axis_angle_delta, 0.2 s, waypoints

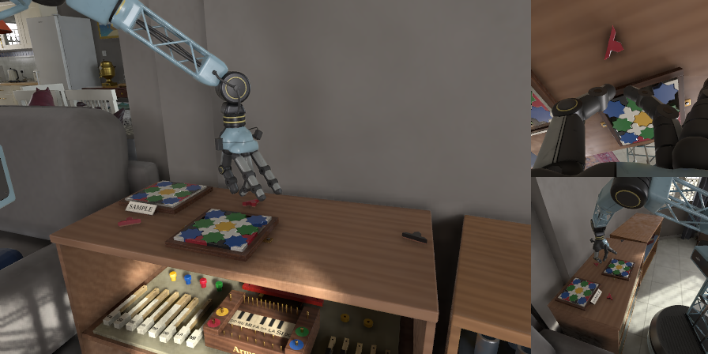R 687 -363 79, -1 0 -100, -69 -73 0, 12, tips 0 -19 176, 30 125 157, 0 17 178, -30 125 157. Base. Camera -278 -477 422, 95 4 -31, 3 -100 -4

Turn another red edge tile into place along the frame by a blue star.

position: 3.7 -2.9 -0.5; rotation: 0.00 -0.08 -1.00 6.4; gripper: 1.2; thumb: 0.0 0.0 0.0; index: 0.0 -0.1 0.0; middle: 0.0 0.0 0.0; ring: 0.0 -0.1 0.0
base: 0.0 0.0 0.0
